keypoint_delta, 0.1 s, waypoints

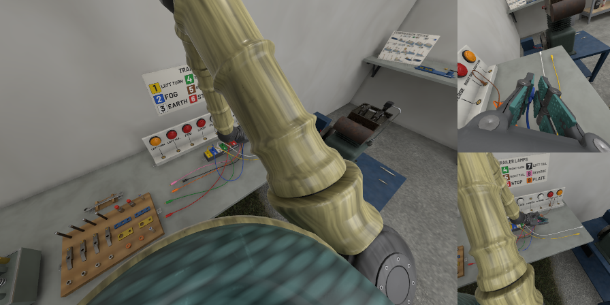R 150 572 624, 69 52 51, 26 48 -84, 11. Base. Head -26 49. Camera 746, 0 76 66, 100 0 0

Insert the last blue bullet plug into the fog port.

R452480509488531481475523500 B500500500 E501500
